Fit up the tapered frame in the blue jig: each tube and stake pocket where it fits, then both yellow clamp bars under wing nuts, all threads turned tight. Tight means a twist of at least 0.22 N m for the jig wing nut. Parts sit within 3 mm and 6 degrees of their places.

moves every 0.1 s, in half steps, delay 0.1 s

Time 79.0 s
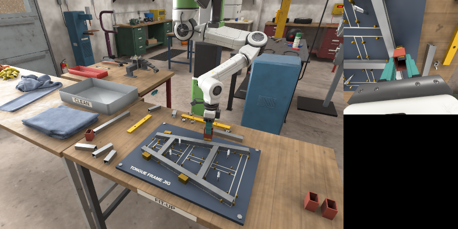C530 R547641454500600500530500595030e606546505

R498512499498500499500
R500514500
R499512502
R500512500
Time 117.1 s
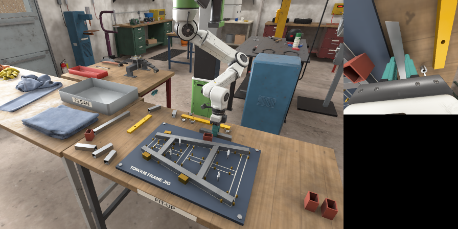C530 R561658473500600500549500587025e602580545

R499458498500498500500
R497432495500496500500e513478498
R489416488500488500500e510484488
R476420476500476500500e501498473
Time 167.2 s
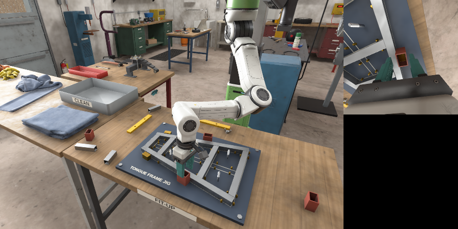C530 R515643390500600499433500426046e588588434

R587470480502534501500
R598488478500540500500
R600494477500540500500
R600498477501538498500
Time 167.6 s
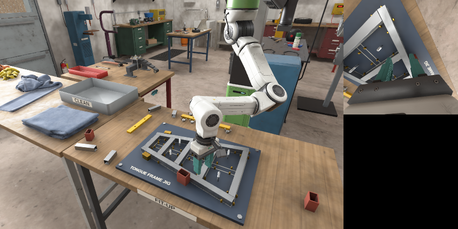C530 R532637386500600499417499444046e602585433

R600500477501538498500
R598500477500540500500
R599500475502540501500
R598498477500540500500
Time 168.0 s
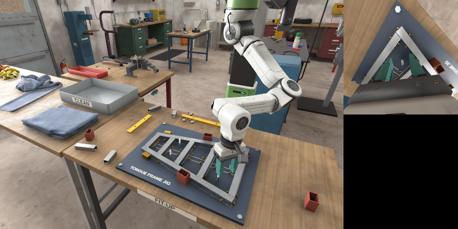C530 R553637381500600499405500469046e617582437

R600498477500538500500
R600498477500538500500
R598500477501540498500
R598500477501540498500e544480519
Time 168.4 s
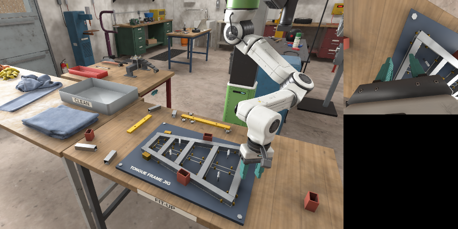C530 R574637377500600500400500497046e630577440

R598498477500540500500
R600500477500540500500
R600498477500540500500
R598500477500538500500
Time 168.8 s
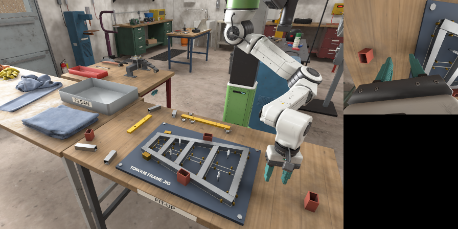C530 R592637372500600500402500522046e639572444

R598500477500538500500
R594504477500538500500
R587506480500534500500
R569512485500528500500
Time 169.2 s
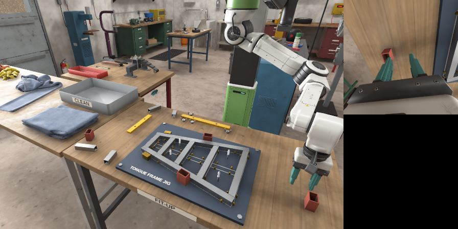C530 R614638367500600500413500550046e644566446

R550514487501520498500
R525514493500512500500
R509508498
R502504501
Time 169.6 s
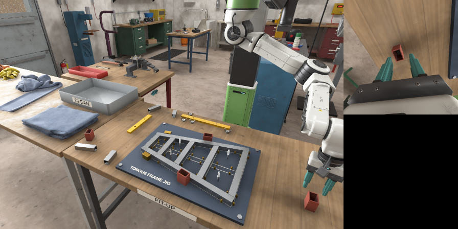C530 R623640365499600500421499561046e645565446

hold
hold
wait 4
R498498501
hold
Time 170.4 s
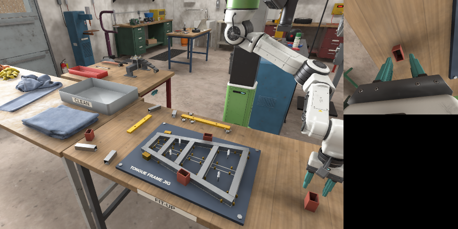C530 R623641365500600500420500561046e645565446

hold
hold
R507504498500496500500
R509508496500494500500
R509520496500488500500
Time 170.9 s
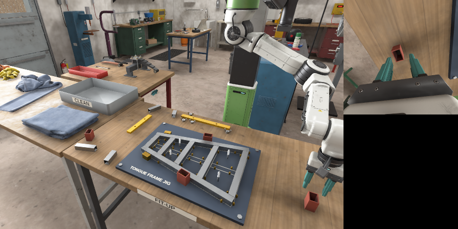C530 R623641365500600500420500560046e645565446

R507530498498482499500
R507540498499482498500
R502542499501488498500
R500540500500494500500
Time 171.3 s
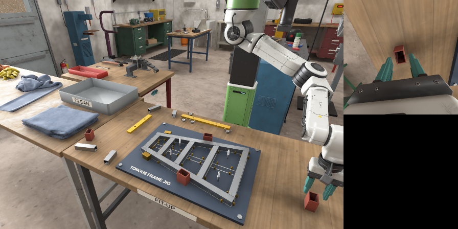C530 R625647364500600500414500551046e643568446

R500532500
R500520500
R500510500
hold
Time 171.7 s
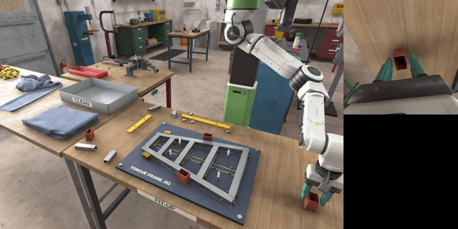C530 R625654364500600500413500549046e640571445

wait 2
R500498500500500500460
R500498500500500500460
R500498500500500500460
hold
R499500502500500500460
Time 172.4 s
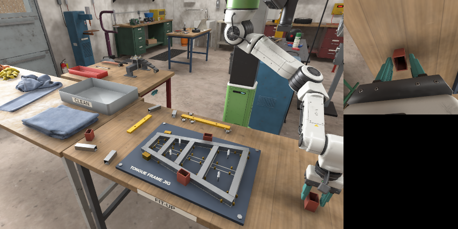C530 R625654364500600500413500549044e640571445

R499500502500500500465
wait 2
R500498500
R500486500
R499470502
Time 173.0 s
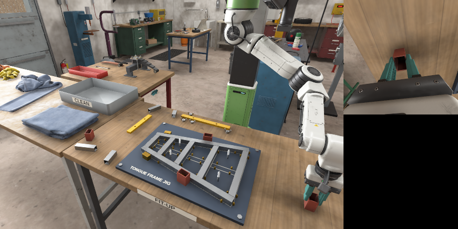C530 R625654364500600500413500549030e640571445

R494440505500502500500e521482508
R486420511500504500500
R465416527500510500500
R442428548500518500500
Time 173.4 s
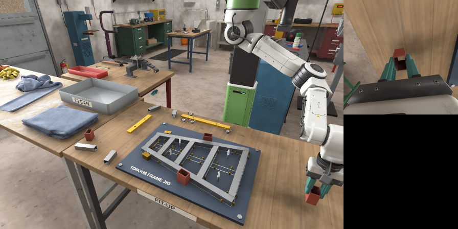C530 R624643365500600500413500550030e644568447

R423456563502524501500
R415478571502526501500
R410494574502526501500
R409500576500526500500
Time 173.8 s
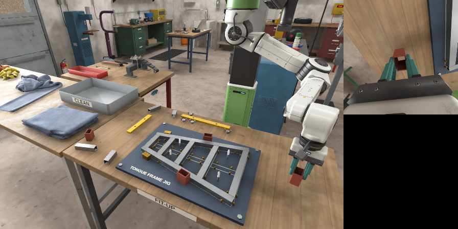C530 R610633376500600500422501562030e650565452

R409502576500528500500e497520510
R409500576502528501500e493520504
R410498574502528501500
R410500572502526501500
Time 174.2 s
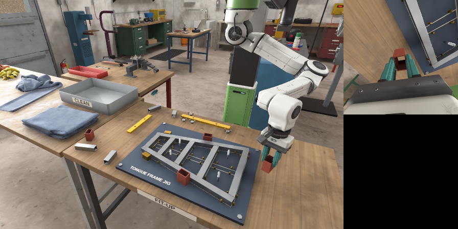C530 R591633392501600499436501576030e650568454

R410500574500526500500
R410500574500526500500
R412498574499528502500e469518478
R412500574502528501500e462522474
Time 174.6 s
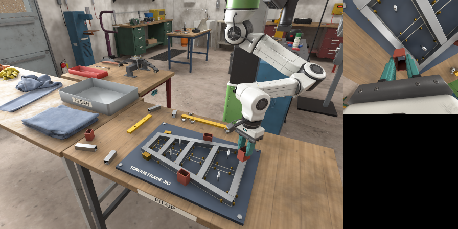C530 R575633405501600499449501586030e646571451

R410498574502528501500e453522470
R410498574500526500500
R410498574500526500500
R410500574500528500500
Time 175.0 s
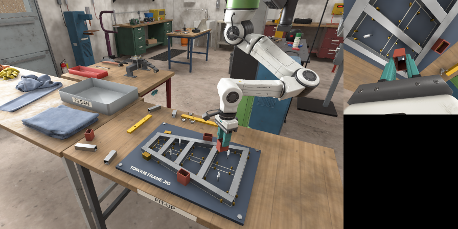C530 R554633422500600500469501595030e637575445

R410500572502528501500e423522463
R412500574502526501500e418526468
R412498574499526502500e411524470
R412498574499526502500e402518472
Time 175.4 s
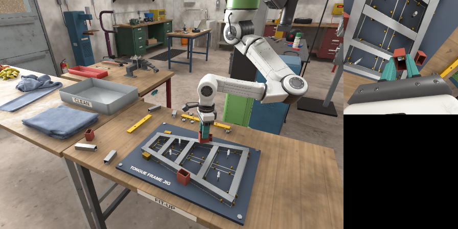C530 R535633437500600500488500599030e621579437

R412498574500528500500e396512472
R410500572500528500500e386486463
R410500572500528500500e384482468
R412504572502526501500e384494485
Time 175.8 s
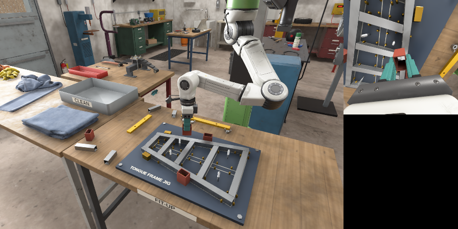C530 R519633451500600500506500600030e599581430

R417512570501524502500e393510502
R426520562499522502500e405514512
R445528545500516500500
R467534528500510500500
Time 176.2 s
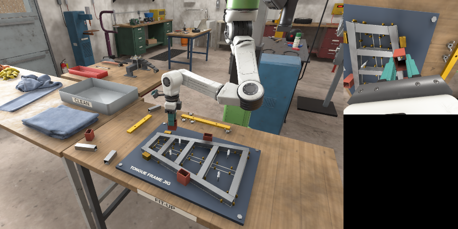C530 R500636467500600500526500597030e577581429

R486526511
R497512503
R500502500
R500500500
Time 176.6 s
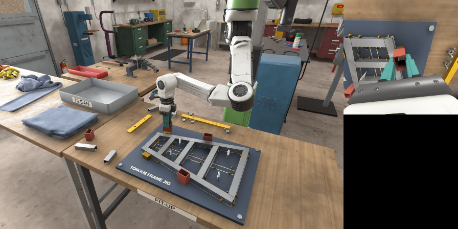C530 R495641470500600500530500595030e571583431

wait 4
R502498501
hold
hold
hold
R500504500
R502510499501502502500
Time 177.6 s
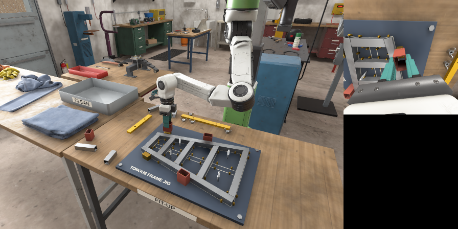C530 R495642470500600500530500595030e572583431

R502512501
R500510500
R498510499
R500514500
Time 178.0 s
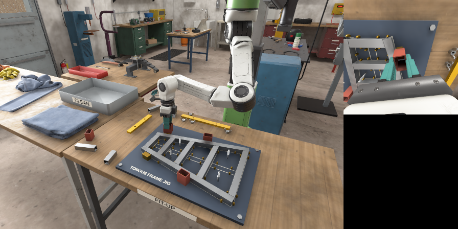C530 R496644470499600500531500595030e573584431

R500518500
R500520500
R501520498
R500518500
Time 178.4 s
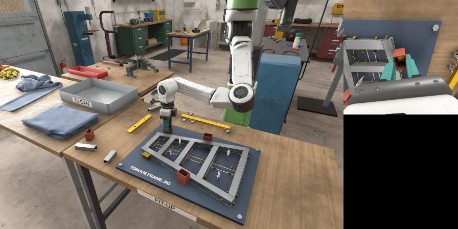C530 R496648470499600500531500595030e573585432

R500512500
hold
R502500501
hold
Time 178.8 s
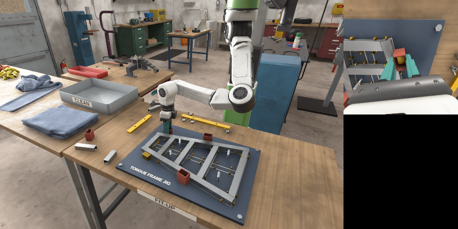C530 R495650470499600500531500595030e573586433

hold
R500502500500500500516
hold
hold
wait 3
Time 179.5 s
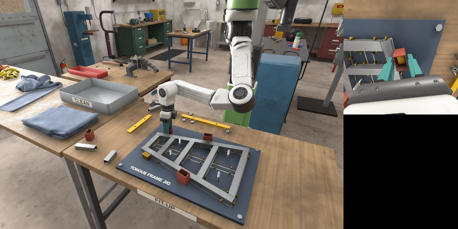C530 R496651470499600500531500595043e573586433

hold
hold
R502488501500500500495
R501474504
R496456515500494500500
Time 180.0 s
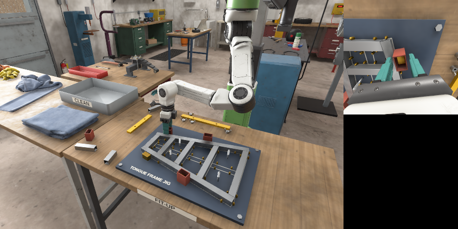C530 R496650470499600500531500595046e573586433

R487448536500486500500
R480456563501476498500
R472474588501468498500e431518530
R468490601500464500500e419514535
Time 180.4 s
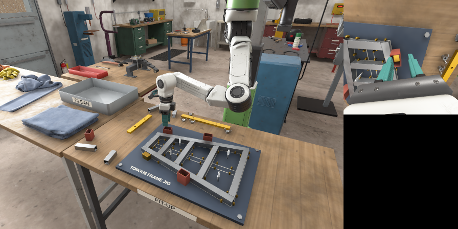C530 R493641477499600500522500598041e568586433

R470496604500464500500e415504534
R468500603500464500500e414502538
R468500601500464500500e413496541
R470500604500462500500e415498548
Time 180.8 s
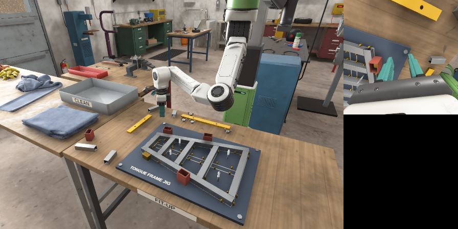C530 R487640498500600500496500600041e550587441

R468498601500462500500e421504558
R468500603500462500500e420496560
R468500603500462500500e424496568
R468500603500464500500
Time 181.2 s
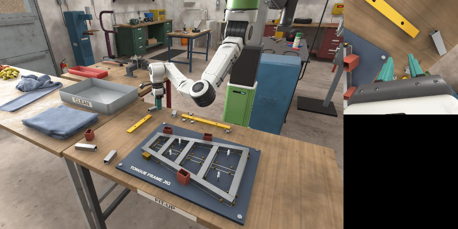C530 R480640519500600500470500595041e533587452

R470502602502464501500
R471506594501466502500
R473512586499468502500
R479518567500476500500
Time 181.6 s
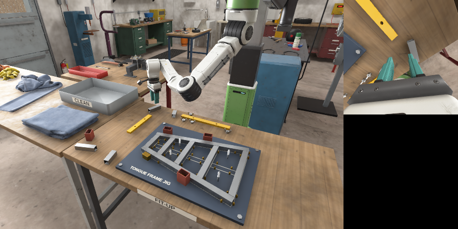C530 R474640540500600500446500584041e521589469

R487520544500484500500
R494516521
R498510508
hold
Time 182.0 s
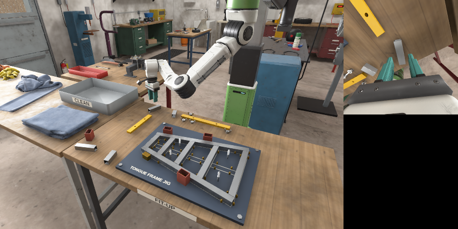C530 R471644550501600499436501577041e517590479

R500502500
hold
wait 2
R504510499
R507522498500498500500
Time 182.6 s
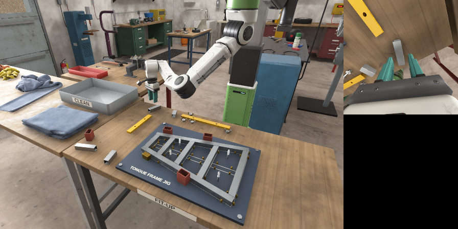C530 R470645550500600500436501577041e517591479

R509542498
R507554498
R504552499
R501540498
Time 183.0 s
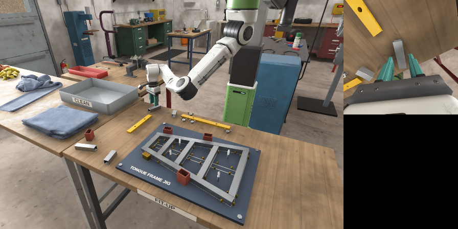C530 R472653550500600500435501576041e519594479

R500524500
R502510501
R502502501
R500500500
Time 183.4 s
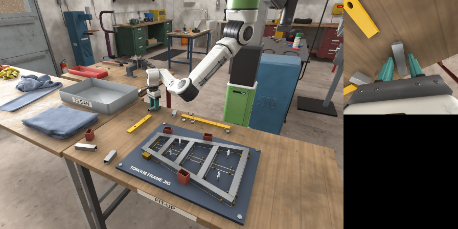C530 R472658550500600500435501576041e521595480

hold
hold
R500500500502500501460
hold
R500500500500500500500
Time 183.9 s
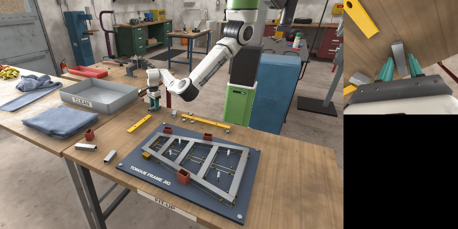C530 R472659550500600500435500576041e521595480

hold
R500498500
hold
hold
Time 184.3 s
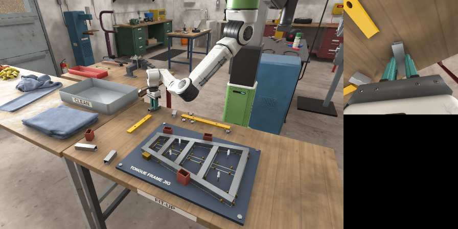C530 R472658550500600500435500576025e521595480

hold
R500492500
R500480500
R501458498
R504432493500502500500
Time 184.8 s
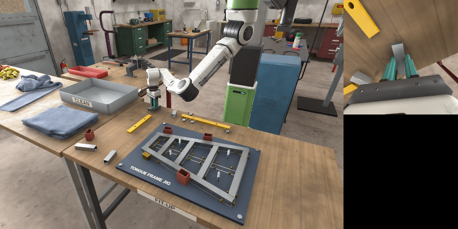C530 R472657550500600500435500576024e521595479

R512418474500508500500
R523420448500514500500e499462437
R534440425499520498500e511454414
R541466408499524498500e529462406
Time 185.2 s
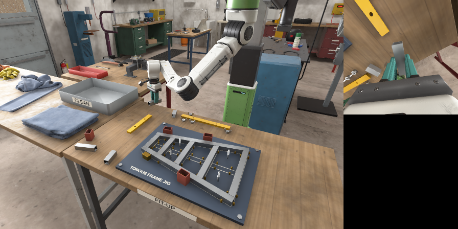C530 R474642545499600500439499580024e520590472

R546486399499528498500
R547496395499528496500
R547500395499528496500
R547500395499528498500
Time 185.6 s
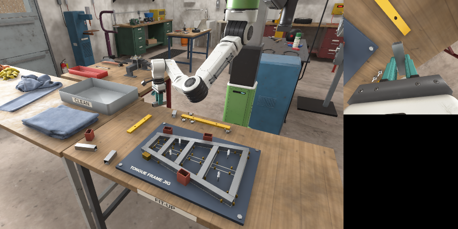C530 R483637525501600500455501589024e529584453

R547500395499530498500
R547500397499528498500
R547500397499528498500
R546498399501528498500
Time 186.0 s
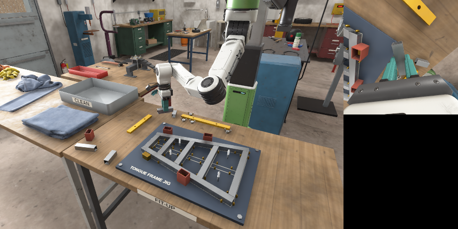C530 R493638503502600499474502597024e545577436

R547498397501528496500e590462447
R547498397499528498500e596470457
R547500397499528498500e592464462
R544498398501528498500e587454467
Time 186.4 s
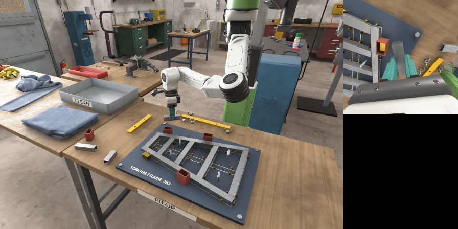C530 R503638482503600498494502600024e564570425

R545498396501528496500
R547498397499528498500
R546500399499528498500
R546498399501528498500
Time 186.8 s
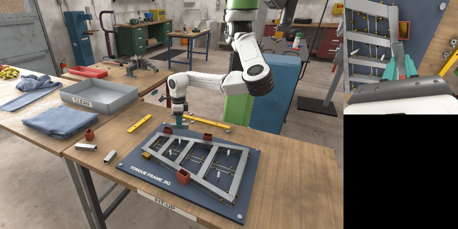C530 R512638461505600498514502599024e581559419

R545500396501528496500
R547502397501528498500
R544506400501526498500
R541514408501524498500
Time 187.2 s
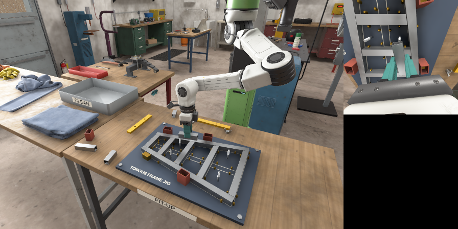C530 R522638439506600497534501594024e595549417

R534524427499520498500
R523532450499514498500
R512528472500508500500
R505518491500504500500
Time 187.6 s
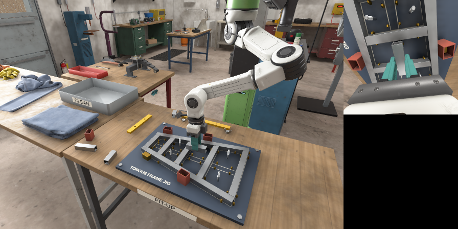C530 R529642425507600496546500589024e601545418

R501506498
hold
hold
hold
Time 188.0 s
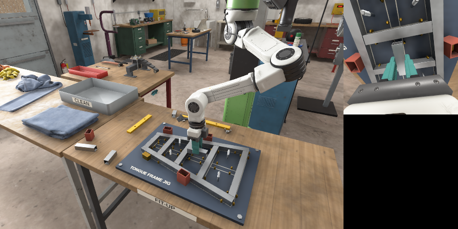C530 R530645422507600496548500587024e601547418

R499506502
R499514502
R500516500
R498512499
R495506503
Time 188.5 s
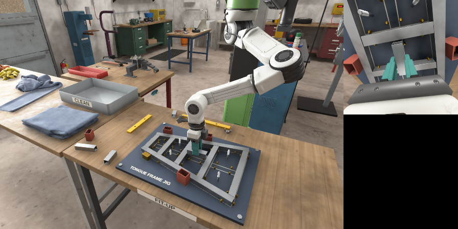C530 R529648422507600496548500588024e601548418

R492504506
R495504503501500502500
R498506501504500507500
R502512499505500510500
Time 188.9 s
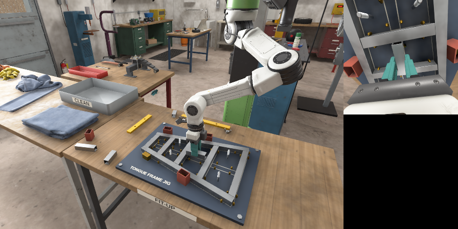C530 R528649423506600496548500588024e600550418

R504518499505500510500
R502522499
R500522500501500502500
R500516500
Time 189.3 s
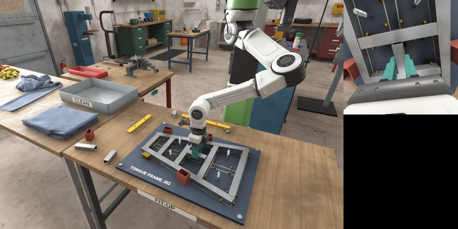C530 R529653423500600500548500588024e604552419

hold
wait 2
R500502500500500500516
hold
hold
